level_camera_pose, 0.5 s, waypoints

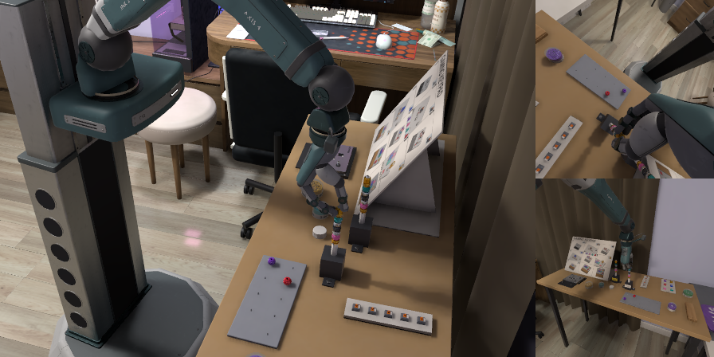R 136 660 830, 55 80 -24, -73 60 32, 10, tips 16 33 124, 23 53 124, 7 63 125. Camera 828, 1 58 81, 100 -1 0
R534665458555580476427560532010t500500500i500500500m500500500

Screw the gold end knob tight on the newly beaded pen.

R534665457558580514422560482010i500500501m500498500
